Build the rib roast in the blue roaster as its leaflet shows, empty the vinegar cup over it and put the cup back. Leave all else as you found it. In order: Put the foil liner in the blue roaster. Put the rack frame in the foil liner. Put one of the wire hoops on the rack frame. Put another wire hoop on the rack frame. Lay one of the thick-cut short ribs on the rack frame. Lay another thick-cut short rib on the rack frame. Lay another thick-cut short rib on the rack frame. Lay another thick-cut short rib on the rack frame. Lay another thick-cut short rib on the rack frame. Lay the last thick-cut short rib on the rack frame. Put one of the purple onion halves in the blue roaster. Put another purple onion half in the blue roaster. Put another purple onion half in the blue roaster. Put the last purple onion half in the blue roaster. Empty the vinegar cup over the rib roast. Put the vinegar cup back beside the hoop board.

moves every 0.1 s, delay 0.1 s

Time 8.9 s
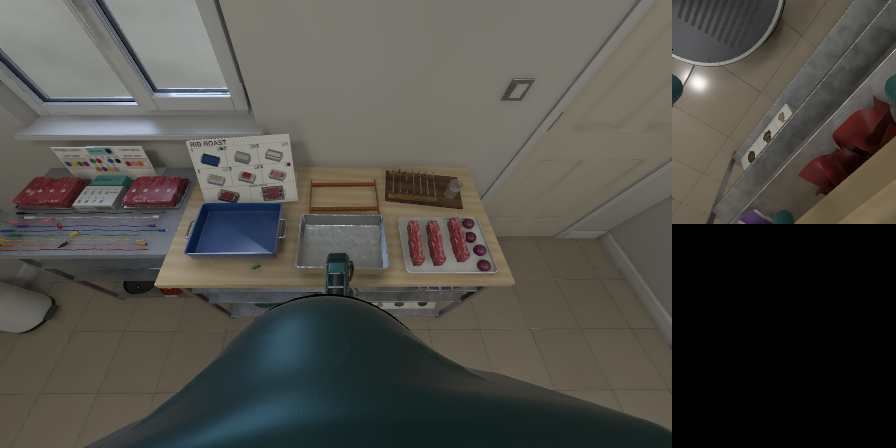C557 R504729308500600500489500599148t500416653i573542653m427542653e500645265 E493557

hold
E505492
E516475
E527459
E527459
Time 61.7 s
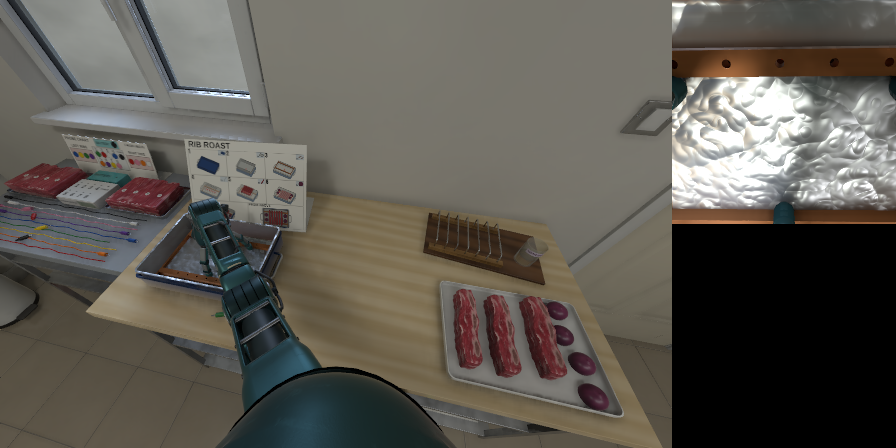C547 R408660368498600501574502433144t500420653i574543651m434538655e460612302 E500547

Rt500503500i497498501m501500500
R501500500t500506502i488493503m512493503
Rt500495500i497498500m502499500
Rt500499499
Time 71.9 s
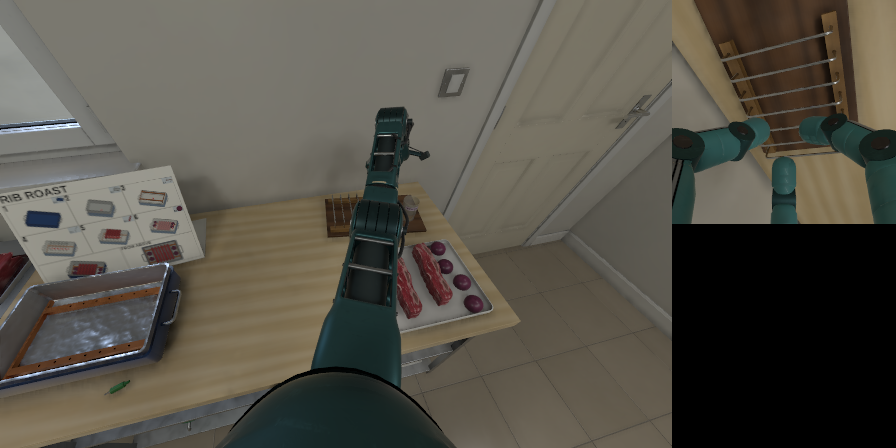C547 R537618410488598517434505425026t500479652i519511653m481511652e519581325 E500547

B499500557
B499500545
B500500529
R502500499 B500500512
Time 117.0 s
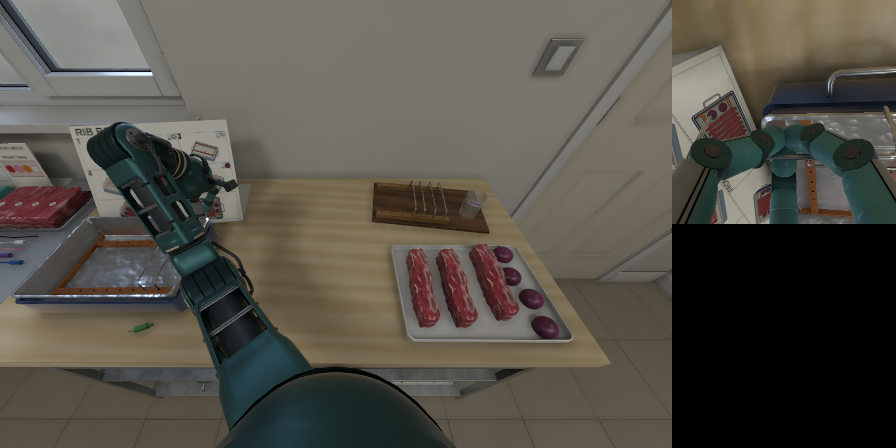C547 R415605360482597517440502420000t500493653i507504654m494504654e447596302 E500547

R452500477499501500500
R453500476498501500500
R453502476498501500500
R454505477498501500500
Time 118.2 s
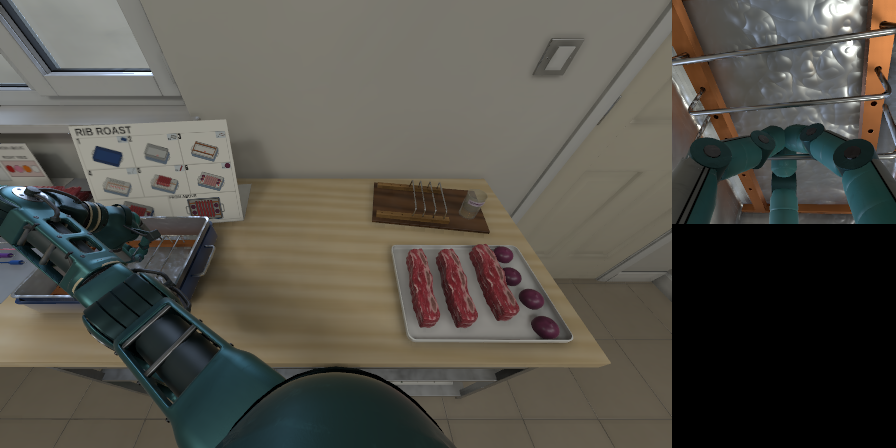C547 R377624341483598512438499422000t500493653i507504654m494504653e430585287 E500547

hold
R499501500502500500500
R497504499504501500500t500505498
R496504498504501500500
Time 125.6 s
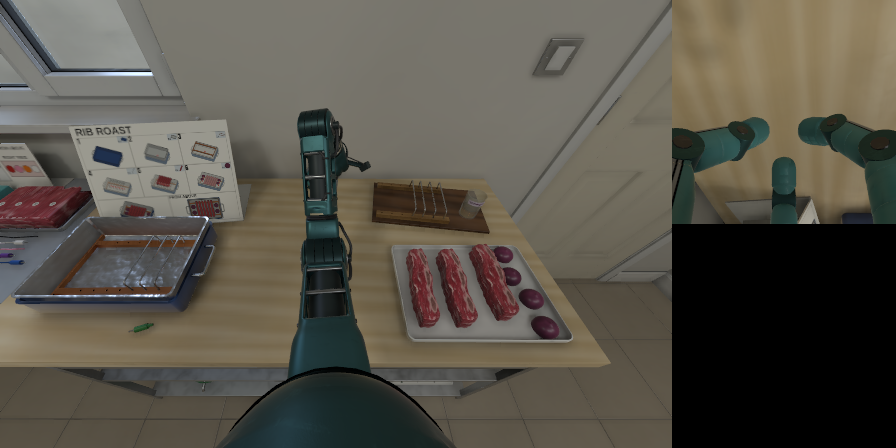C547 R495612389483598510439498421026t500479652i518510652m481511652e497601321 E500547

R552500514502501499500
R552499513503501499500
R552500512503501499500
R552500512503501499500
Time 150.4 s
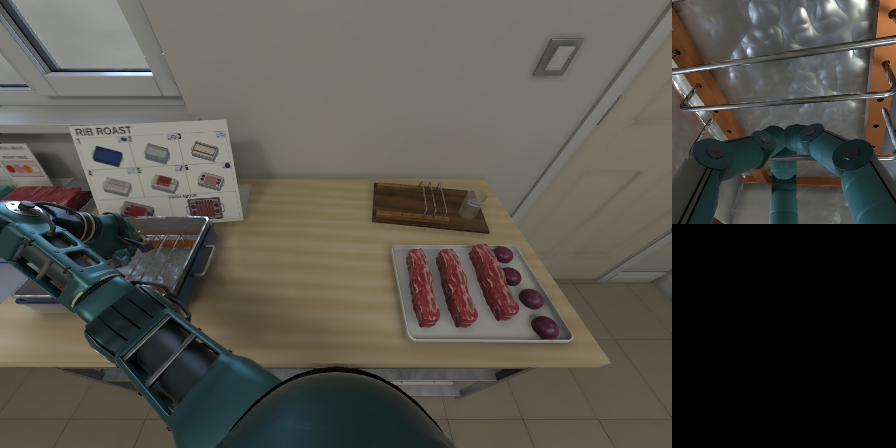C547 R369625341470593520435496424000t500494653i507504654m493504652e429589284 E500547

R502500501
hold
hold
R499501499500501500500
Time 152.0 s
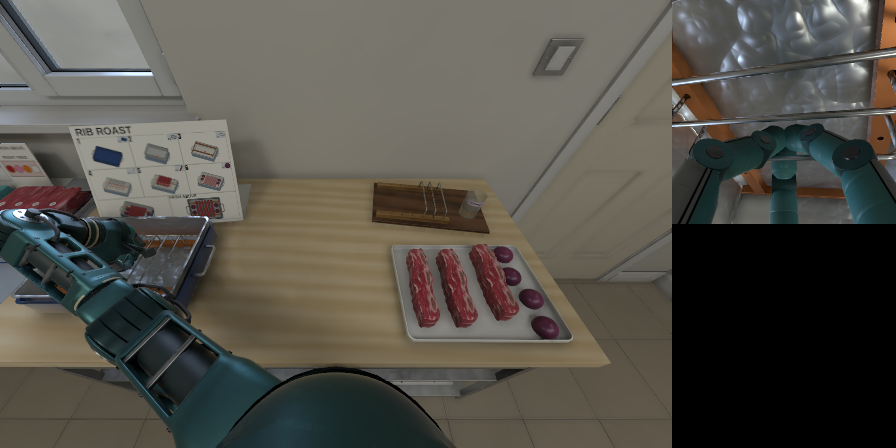C547 R368629340470593521434496425000t500494653i507504654m493504652e429590284 E500547

R500503500
Rt500507497i491495495m507496497
hold
hold
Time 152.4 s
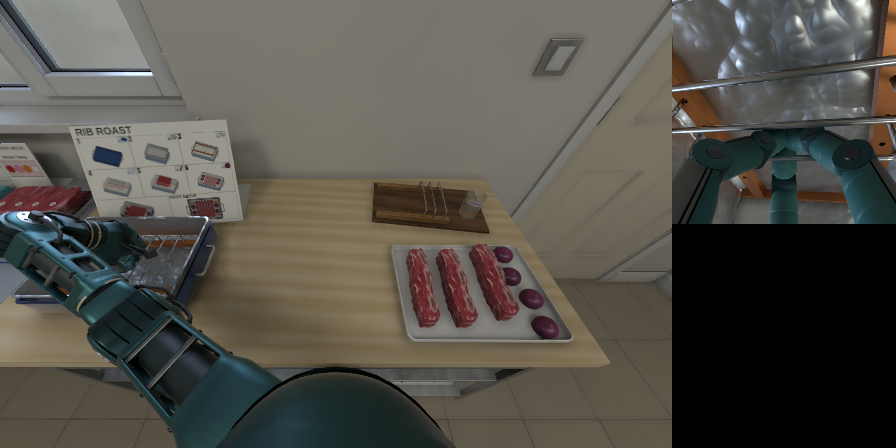C547 R368630340470593521434496425000t500493653i507504654m493504653e430590284 E500547

R500496500t500506497m506497497
R500493500i492495496
R500491500t500505497i493496496m505497497
R500490500m504498497
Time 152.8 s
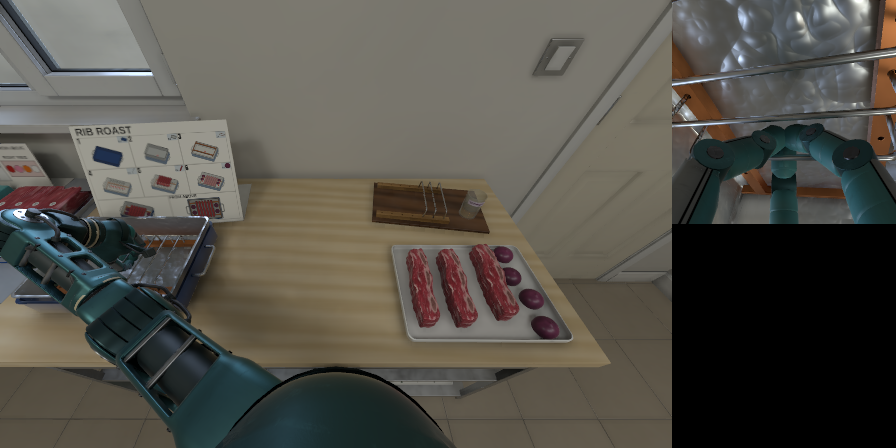C547 R368628340470593521434496425000t500493654i507504654m493504653e429590284 E500547

R500490500
R501491500t500506497m505497497
hold
hold
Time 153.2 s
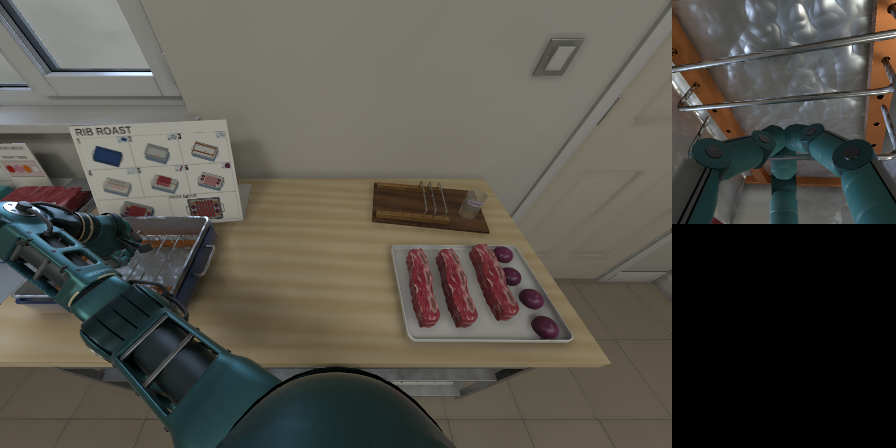C547 R368625340470593521434496425000t500493653i507504654m493504653e429588284 E500547

R500500500
hold
hold
R502500500500499500500
R503501500499498500500
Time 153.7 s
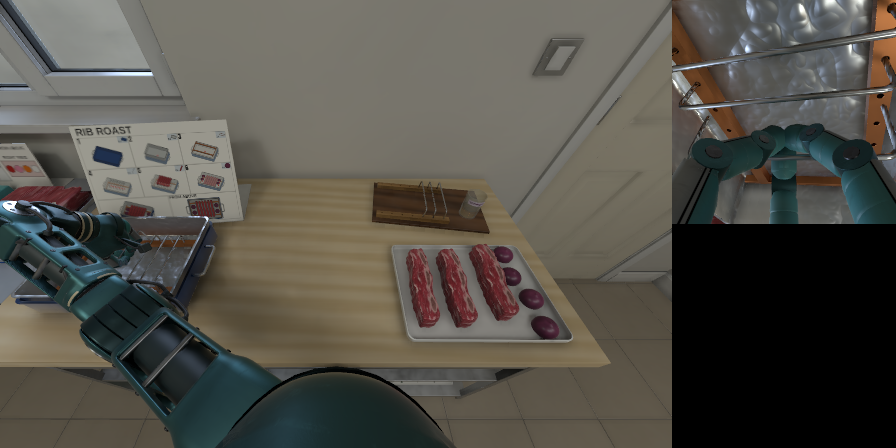C547 R368624340470593521434496425000t500493653i507504654m493504653e429588284 E500547

R503503501
R501504501
R499504500
R498503500
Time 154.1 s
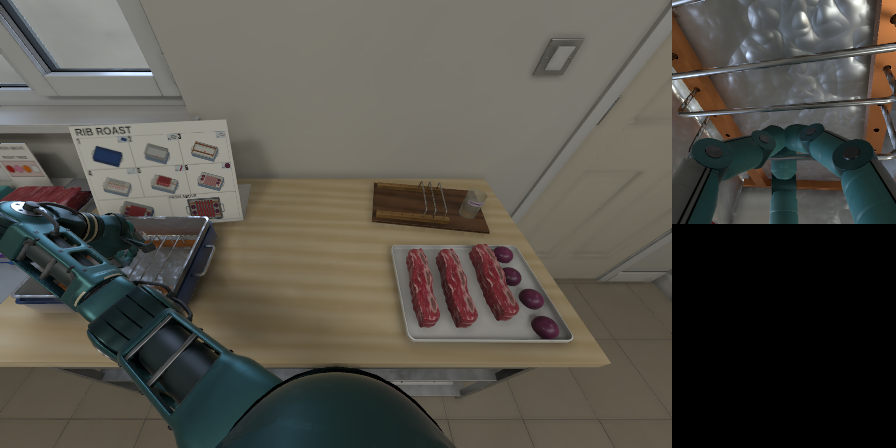C547 R369626341470593519436495424000t500493653i507504654m493504653e430589284 E500547

R497502500
R498502500
R498503500i492496496
R498504500
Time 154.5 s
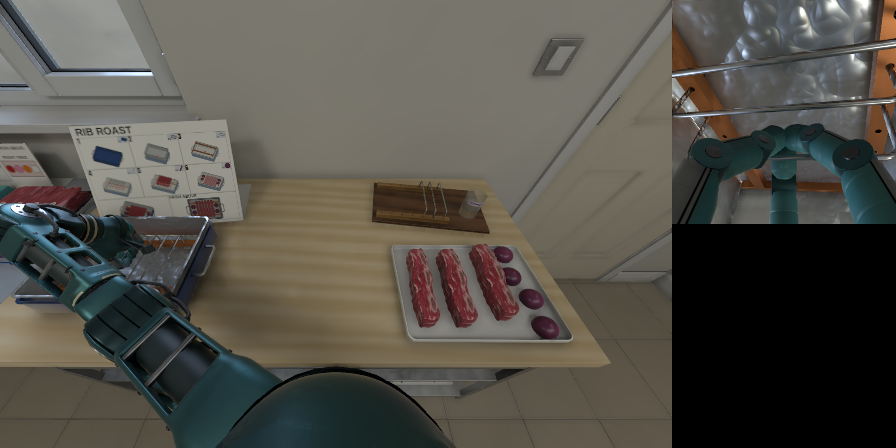C547 R368627341470593519435495424000t500493653i507504654m493504653e429588284 E500547

R499503500m506497497
R501503499
R503504500i492495495
R503504500t500507497
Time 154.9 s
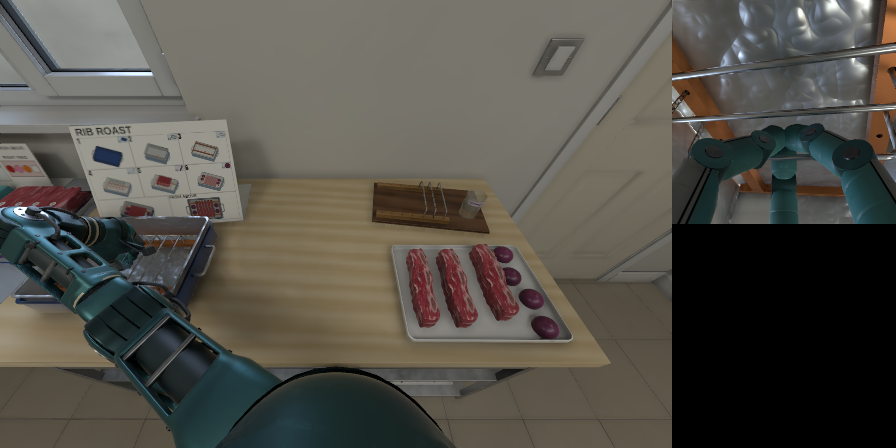C547 R368629340470593519436495424000t500493653i507504654m493504653e429589284 E500547

R502503500
R501503500
R500502500
hold
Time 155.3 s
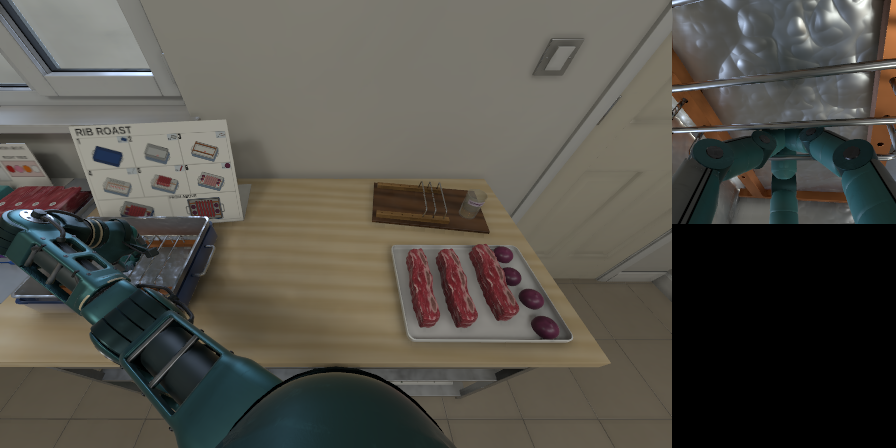C547 R368630340470593519436495424000t500493653i507504654m493504653e430591284 E500547

hold
Rt500506497
Rt500501498i496498497m502499498
Rt500492499i505503498m494503499
Rt500486499i511506499m489506500
Ri511506500
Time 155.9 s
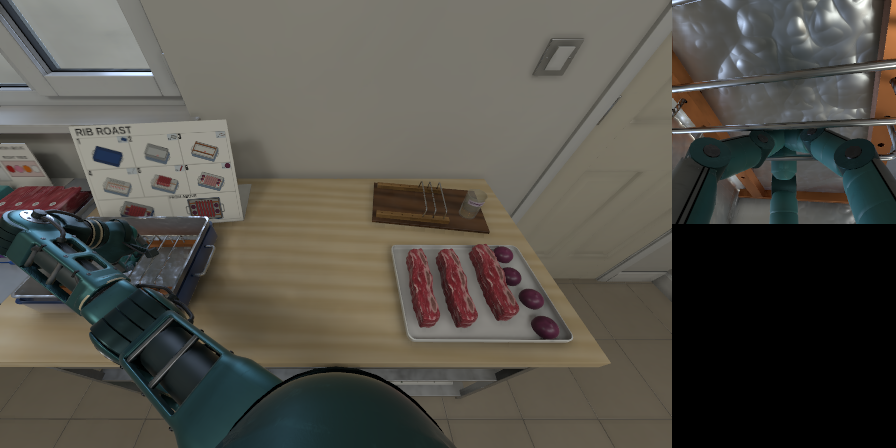C547 R368630340470593519436495424001t500491653i507504653m492505652e430591284 E500547

Rm492504501
Rt500497500i504502500
Rt500498501
Rt500498501
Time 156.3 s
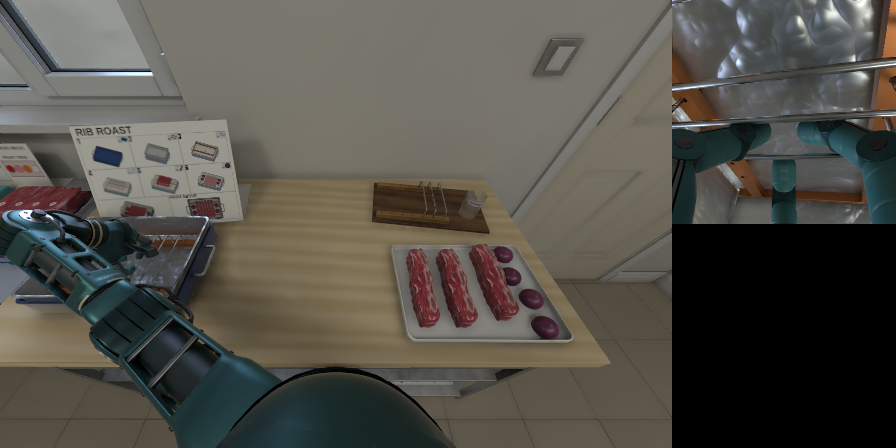C547 R368630340470593519436495424024t500480652i518510653m482510653e430591284 E500547

R501499500t500498501
Rt500498500
R501498500t500498500
R502497500
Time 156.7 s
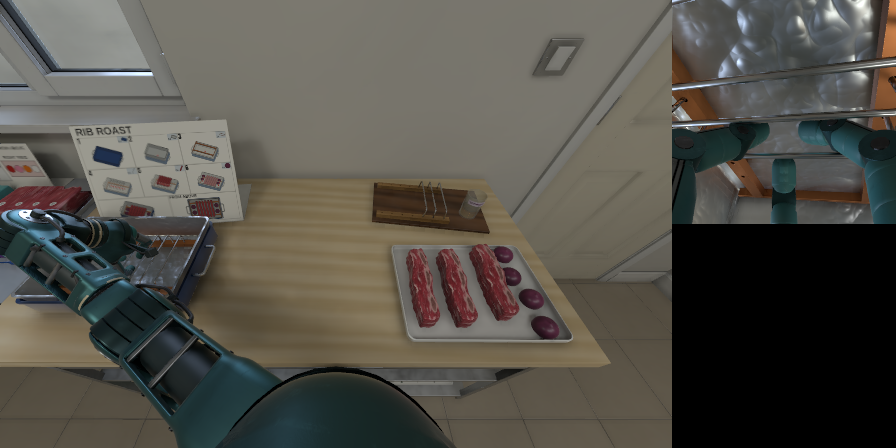C547 R368630340470593519436495424026t500479653i518510652m482511653e430591284 E500547

R503496501
R503495501
R504492500t500501500
R505488500
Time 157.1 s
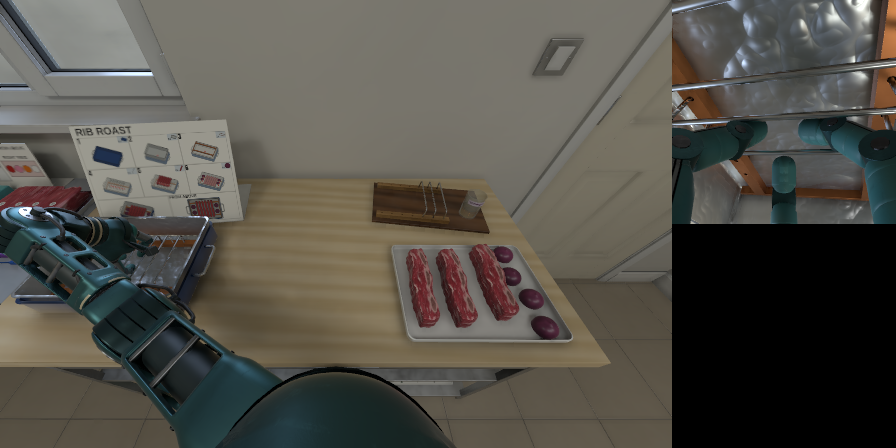C547 R369628341470593519436495424027t500477653i518510652m482511653e430591284 E500547

R506477501
R509468503
R523470508499500500500
R539479514
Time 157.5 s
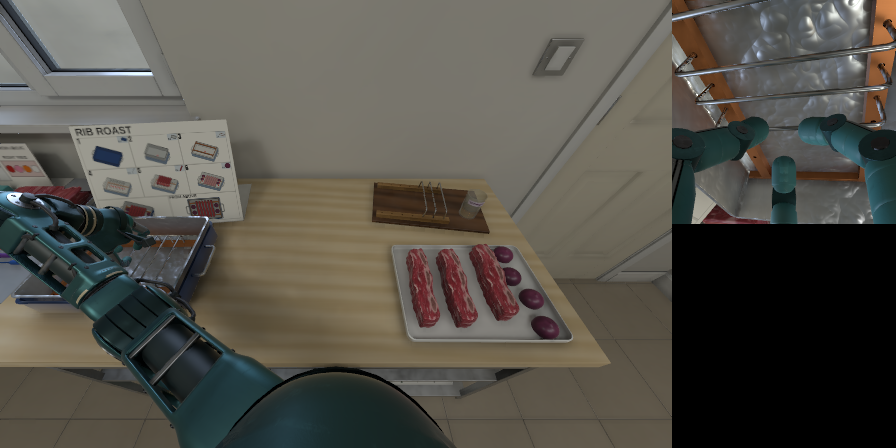C547 R372619341470593520435495424026t500478653i518510652m482511653e430590285 E500547

R548490517499500499500
R551496517
R552499517501499499500
R552500516503499500500
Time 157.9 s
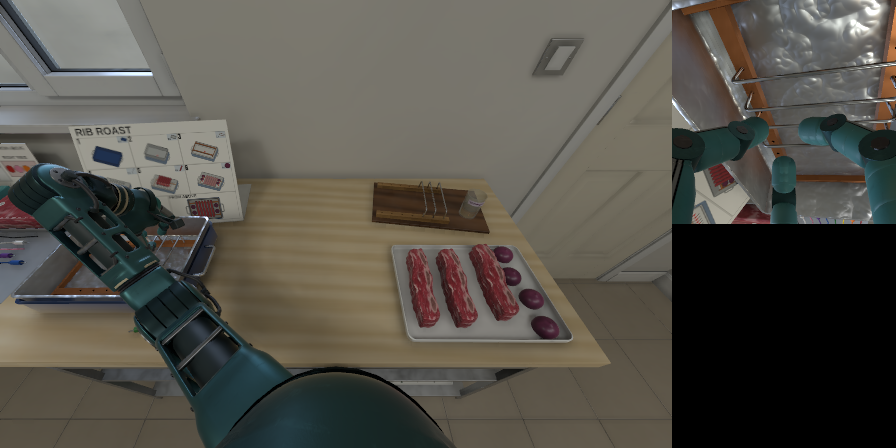C547 R391613347470594519435495424026t500478653i518510652m482511653e438598291 E500547

R552500515504499500500
R553500515505499499500
R553499515505499498500
R553499514504499498500
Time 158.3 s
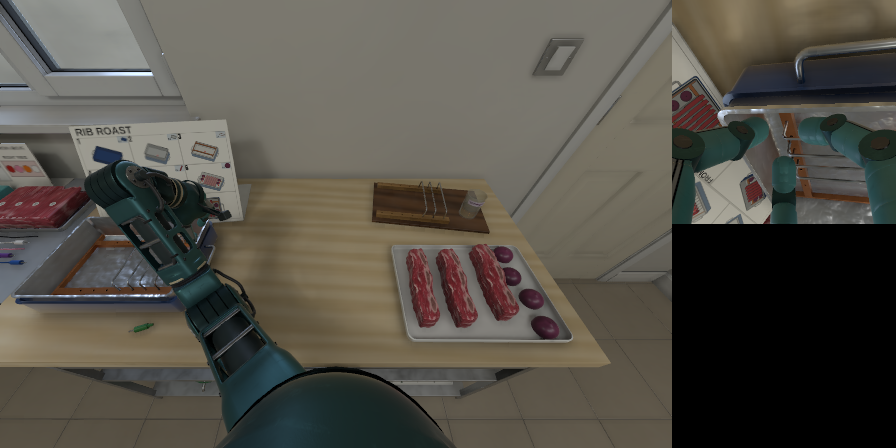C547 R413613354470592524437499422026t500478653i518510652m482511653e450609296 E500547

R553499513503499498500
R552500513503500497500
R552499512503501497500
R553499512502501497500
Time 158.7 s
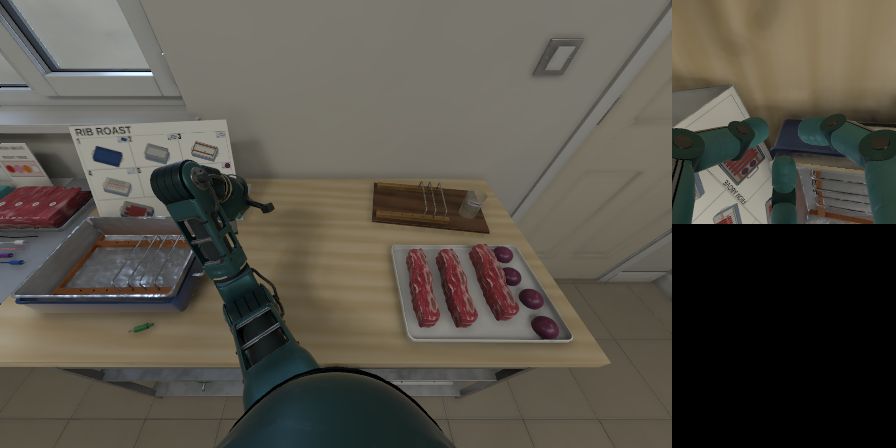C547 R436613360472592528438505422026t500478653i518510652m482511653e462616300 E500547

R553499511501501497500
R553499510500501496500
R553499510500501496500
R553499510499501497500
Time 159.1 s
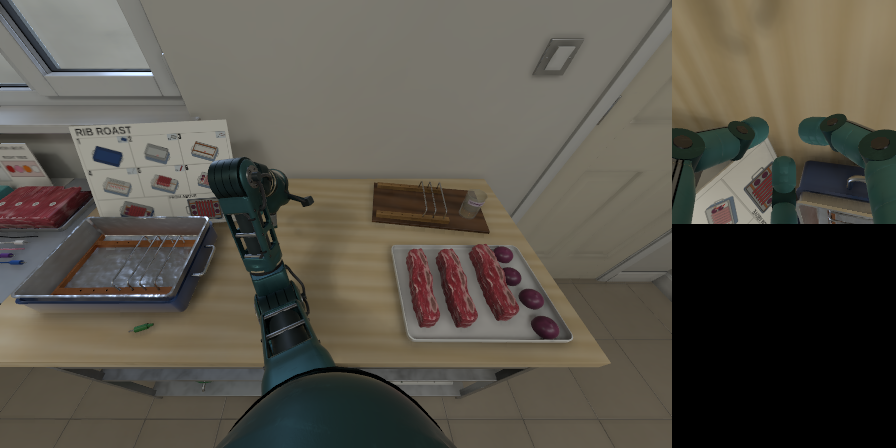C547 R459612365476592531437510423026t500478653i518510652m482511653e474618305 E500547

R553499509498501497500
R554499508498501496500
R554499508497502496500
R554499507496502497500
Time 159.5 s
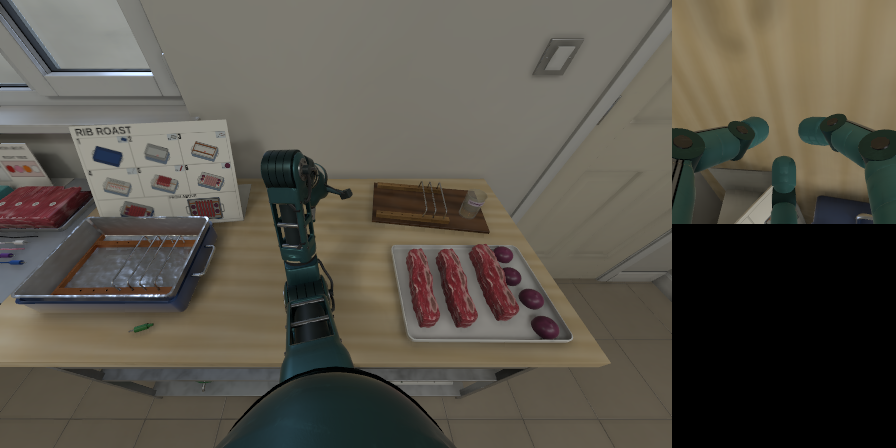C547 R482612369481594529437511423026t500478653i518510652m482511653e487618309 E500547

R553498507495501498500
R554498506494501498500
R553499506493501498500
R551499505493501498500
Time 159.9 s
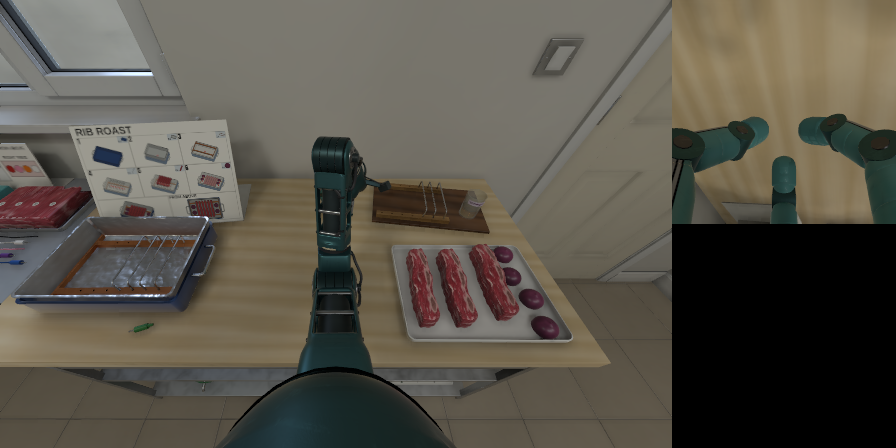C547 R502611372485596523436508424026t500478653i518510652m482511653e502614314 E500547

R543499504494501498500
R532499503496501498500
R517499501498500499500
hold
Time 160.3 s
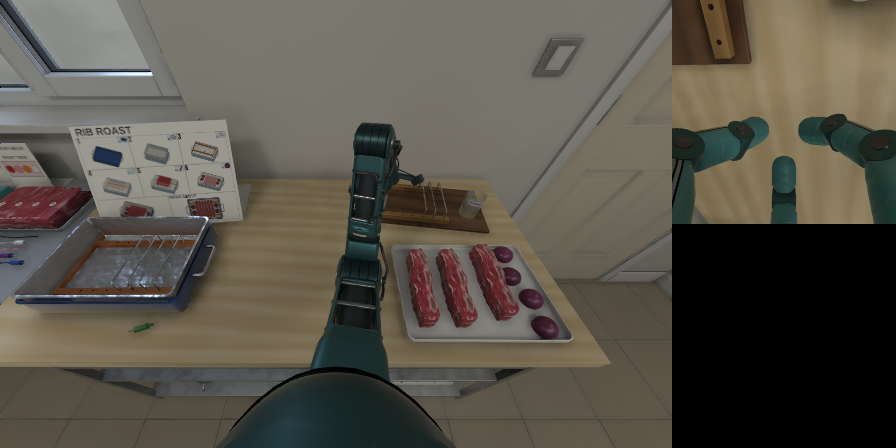C547 R524611373488598513435502424026t500478653i518510652m482511653e513609316 E500547

R501500500
hold
hold
B499500496
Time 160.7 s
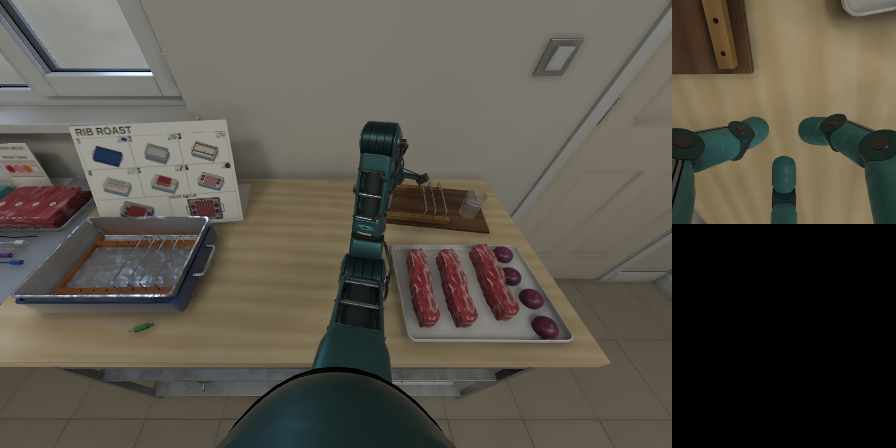C547 R526611373488599512435501424026t500478653i518510652m482511653e514609316 E500547

B496500488
B493500479
B490500471
R501499499 B487500463
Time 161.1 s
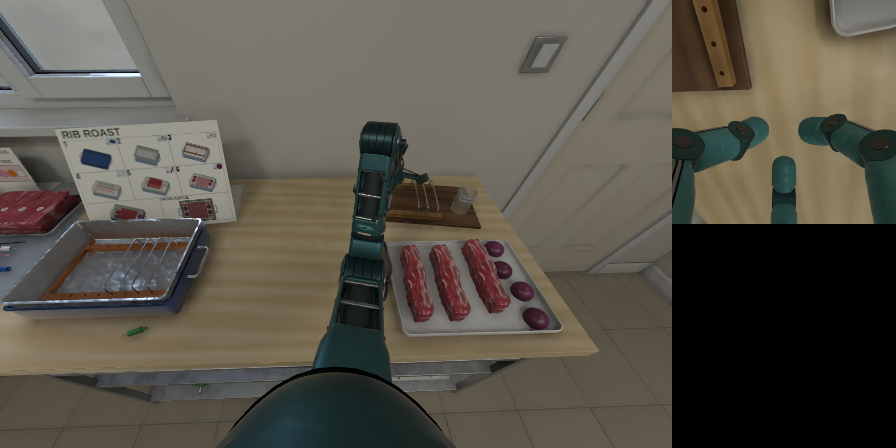C547 R526611373488599512435502424026t500478653i518510652m482511653e513609316 E500547

B484501455
R501499499500501500500 B482501448
B480501442
B479501437
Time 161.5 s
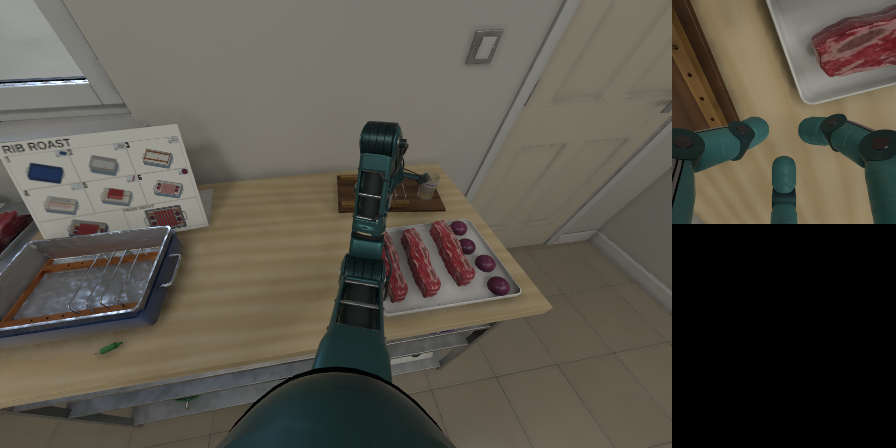C547 R526611373488599512434501424026t500478653i518510652m482511653e512609317 E500547

R500500500 B477502431
B475502427
B473502424
B472502421
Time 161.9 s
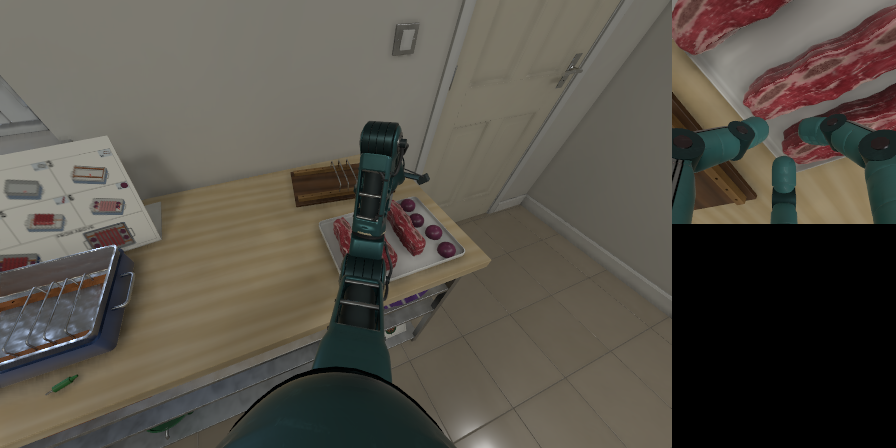C547 R526611373488599512434501425026t500478653i518510652m482511653e512609318 E500547

B471502418
B471502417
R500500500 B471502416
B471502416
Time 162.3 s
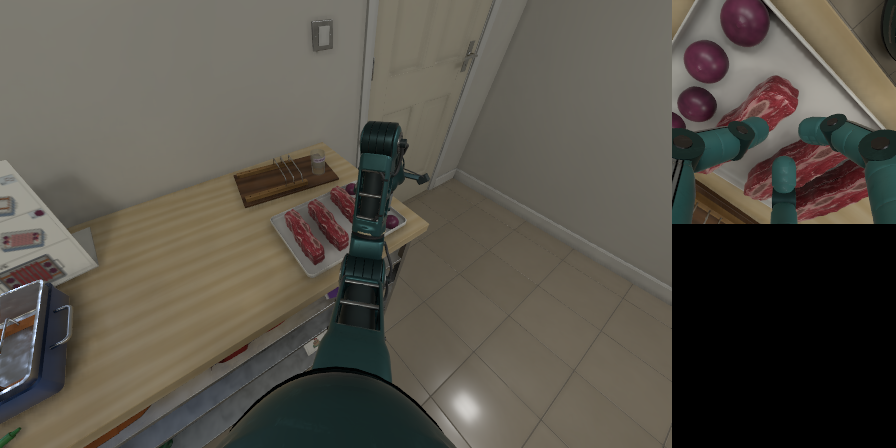C547 R526611373488599512434501425026t500478653i518510652m482511653e511609318 E500547

B472502418
B472502420
B473502424
B475502427
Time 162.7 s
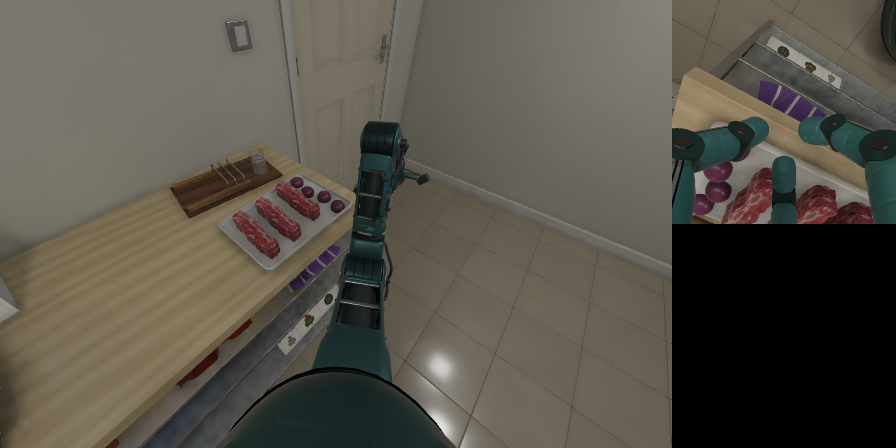C547 R526611373488599512434501425026t500478653i518510652m482511653e512609318 E500547

B477502432
B478502438
B480502444
B482501450
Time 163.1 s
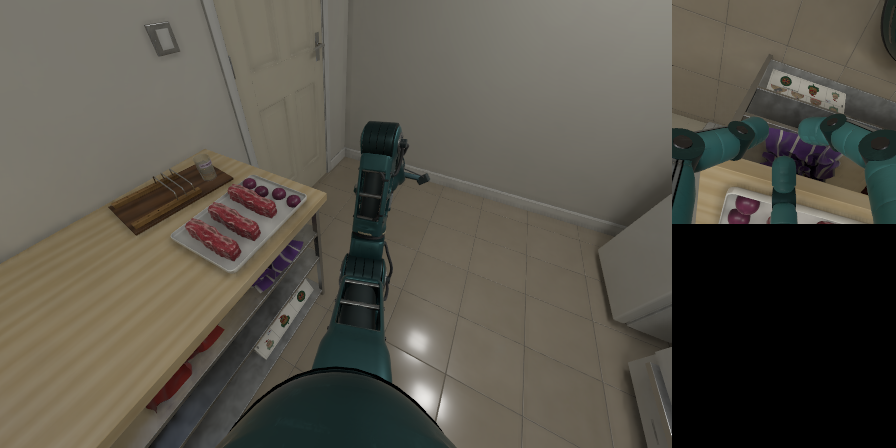C547 R526611373488599512434501425026t500478653i518510652m482511653e512609317 E500547

R499500500 B485501458
B488501465
R498500501 B491501472
B493501480
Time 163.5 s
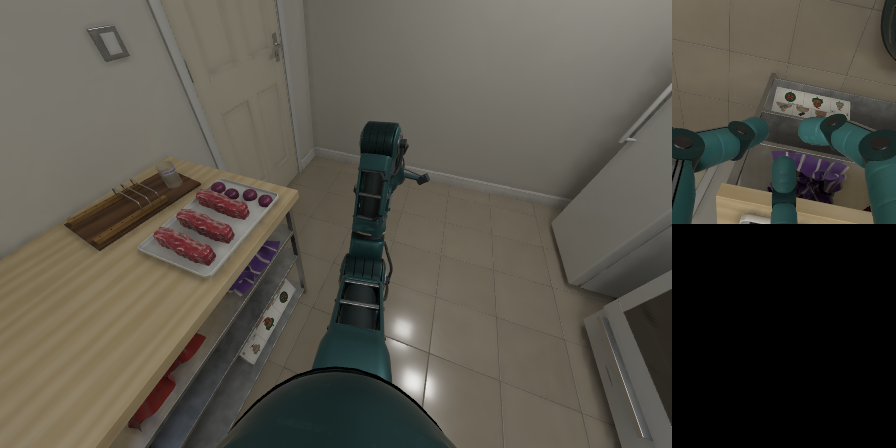C547 R526611373488598512434502425026t500478653i518510652m482511653e513609317 E500547

B496501489
R499500500
hold
hold
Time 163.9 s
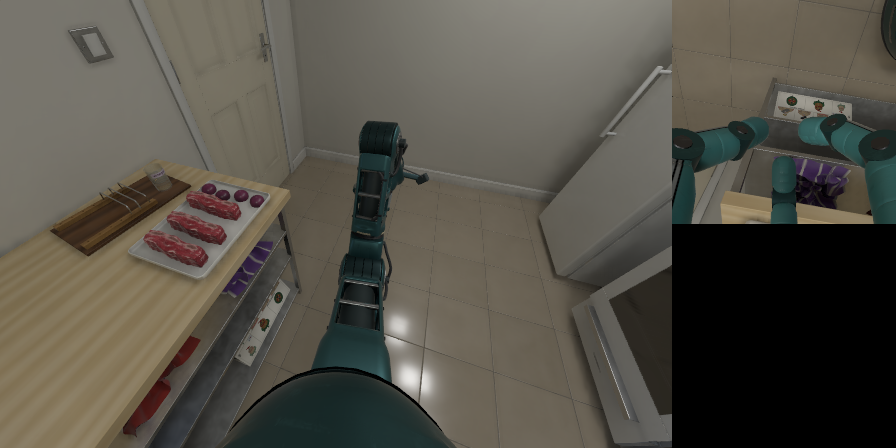C547 R525611374488598512434502425026t500478653i518510652m482511653e514609316 E500547

hold
R500500500500499500500
R500500500
hold
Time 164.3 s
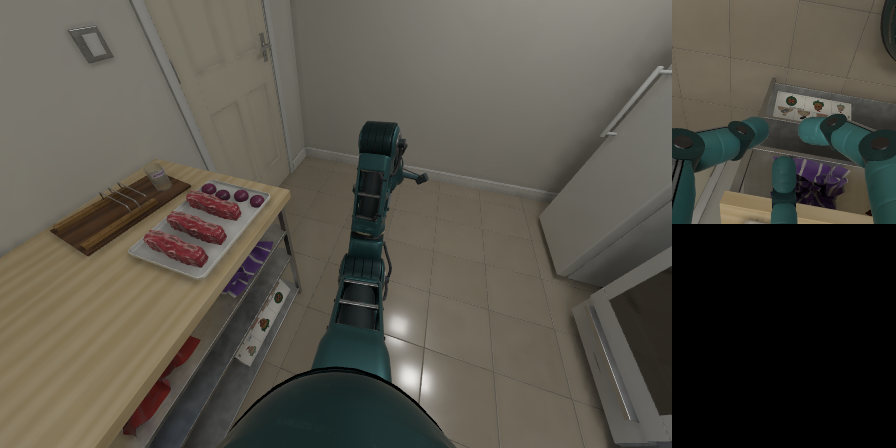C547 R525611374488599512435501424026t500478653i518510652m482511653e514609316 E500547

hold
B502500500
B510500500
B523500499
B536500495
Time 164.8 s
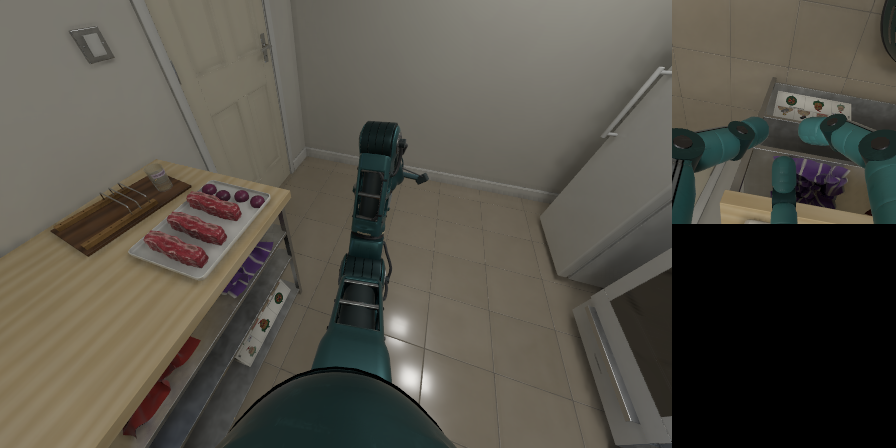C547 R525611374488598513435502424026t500478653i518510652m482511653e514609317 E500547

B547499492
B555499492
B561499494
B563499494
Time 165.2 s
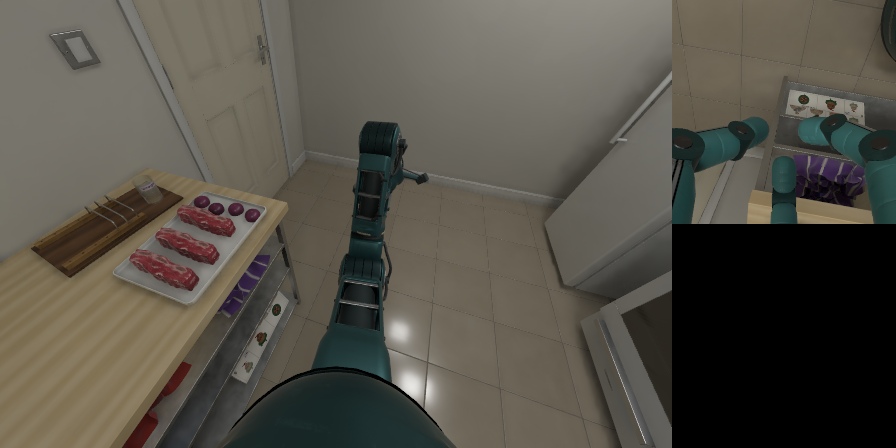C547 R525611374488599512435502424026t500478653i518510652m482511653e514609316 E500547

B562499495
B557499496
B549499497
B539499498
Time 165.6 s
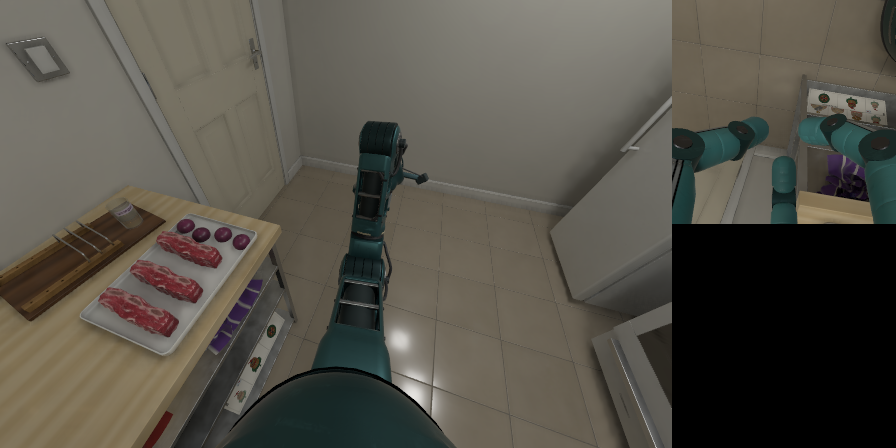C547 R525611373488599512435501424026t500478653i518510652m482511653e514609315 E500547

B527499499
B514499500
B503499504
B500499511
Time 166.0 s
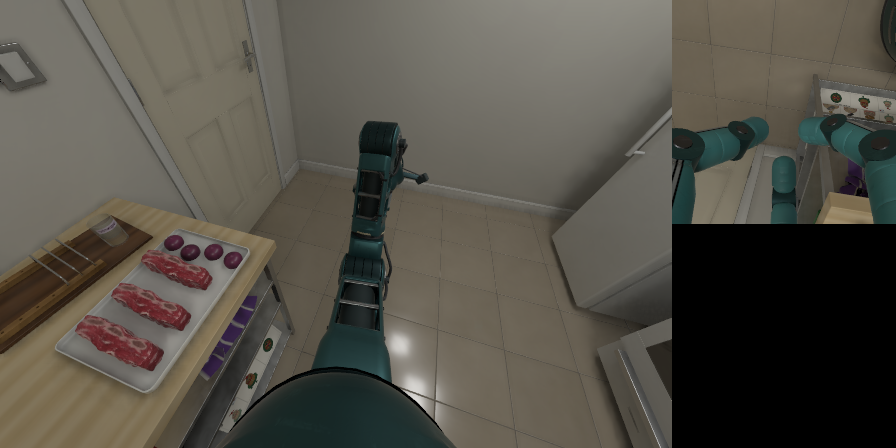C547 R525611373488599512435501424026t500478653i518510652m482511653e514608315 E500547

B502499520
R499501501 B504499528
R498502503 B506499536
B507499542
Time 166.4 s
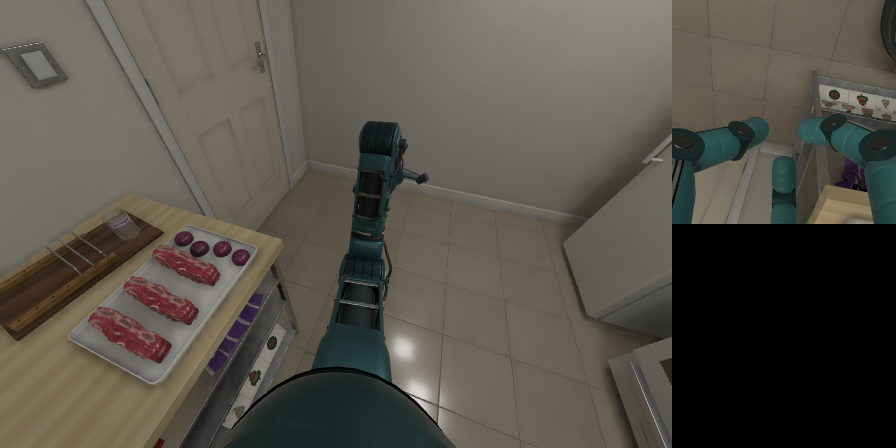C547 R525611374488598512435502424026t500478653i518510652m482511653e514609316 E500547

B508499550
B509500556
R499500500 B511500562
B512500568
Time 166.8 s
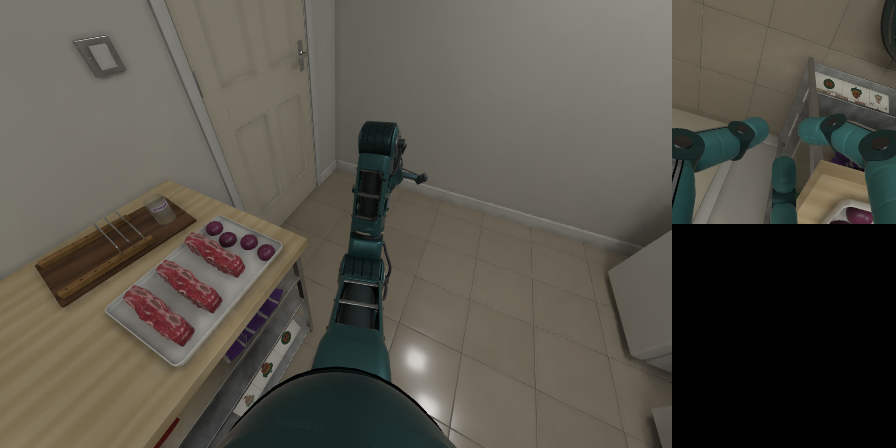C547 R525611374488599512435502424026t500478653i518510652m482511653e514609316 E500547

B512500573
B512500578
B513500581
B514500585
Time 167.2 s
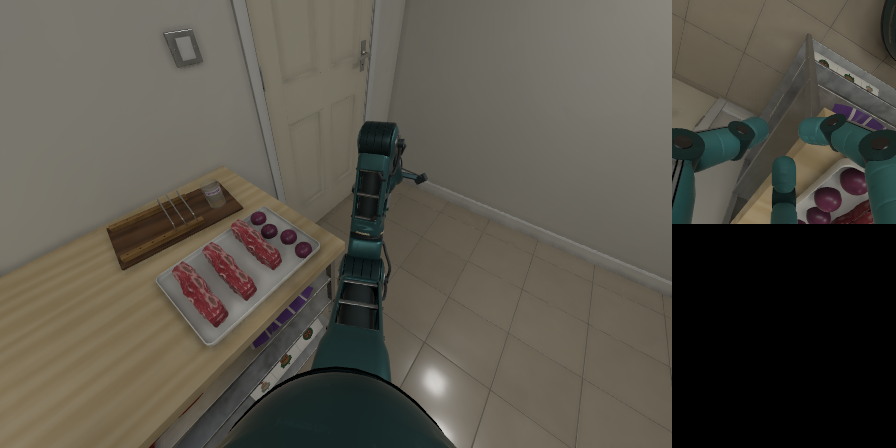C547 R525611374488599512435501424026t500478653i518510652m482511653e514609316 E500547

B515500587
R499500501 B515500588
B514500589
B514501589
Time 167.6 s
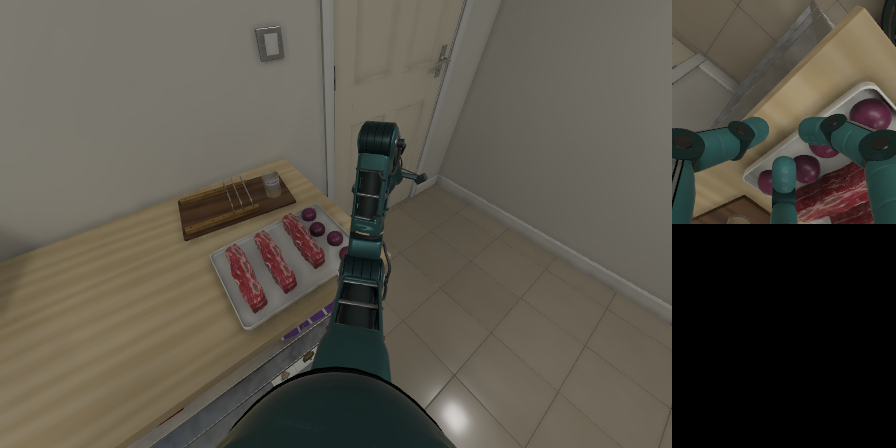C547 R525611374488599512435501424026t500478653i518510652m482511653e513609316 E500547

B514501586
B514500583
B513500580
B513500577
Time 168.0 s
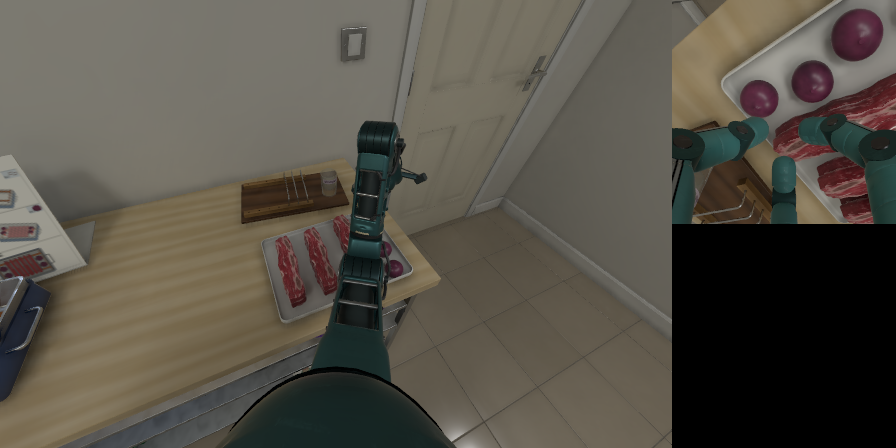C547 R525611374488599512435501424026t500478653i518510652m482511653e513609316 E500547

B512500571
R500500499 B511500565
R501500499 B510500559
B509500552
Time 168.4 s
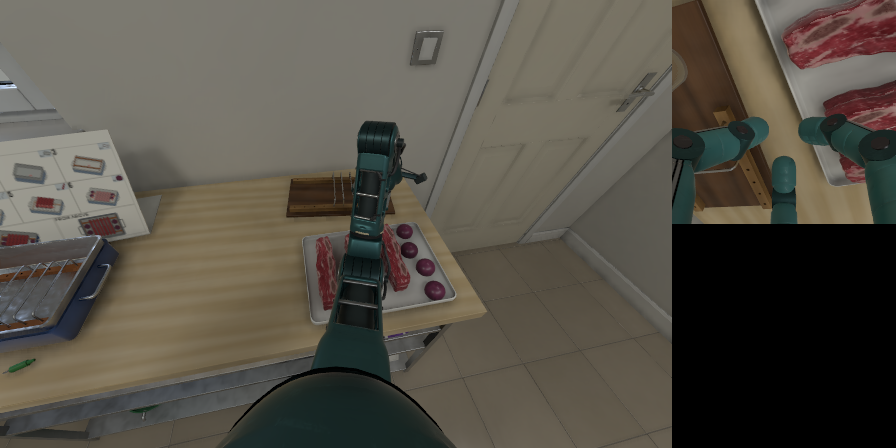C547 R525611374488599512435502424026t500478653i518510652m482511653e514609316 E500547

B507500544
B506500536
B505500528
R501500500 B504500519
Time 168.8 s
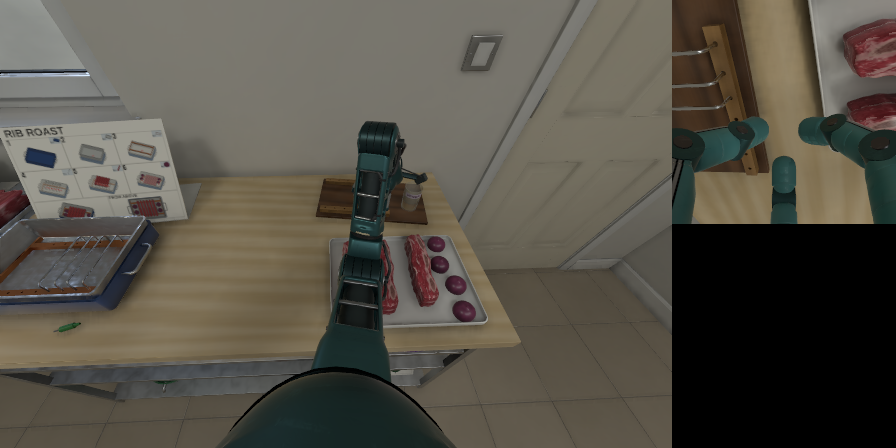C547 R525611374488599512435502424026t500478653i518510652m482511653e514609316 E500547

R502500500 B502500509
hold
hold
hold
